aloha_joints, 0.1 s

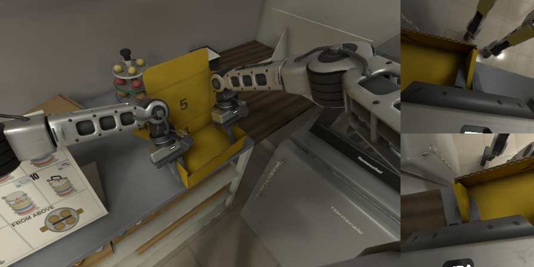R joints 82 16 -119 52 107 -84 5, 481 -200 23, -36 -18 -92, -47 88 1, 9. L joints 69 17 -94 80 -82 76 -91, 367 0 35, -39 -21 -90, -49 87 1, 9. Torso joints 468. Base. Head -10 50. Camera 114 -13 517, 63 -11 -77, -17 -98 0
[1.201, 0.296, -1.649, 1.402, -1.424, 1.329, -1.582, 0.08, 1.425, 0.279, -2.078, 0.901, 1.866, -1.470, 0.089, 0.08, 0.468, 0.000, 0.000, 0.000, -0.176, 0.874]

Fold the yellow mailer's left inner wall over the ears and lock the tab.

[1.196, 0.307, -1.643, 1.412, -1.413, 1.327, -1.599, 0.00, 1.384, 0.231, -2.087, 0.792, 1.884, -1.523, 0.059, 0.00, 0.468, 0.000, 0.000, 0.000, -0.176, 0.873]
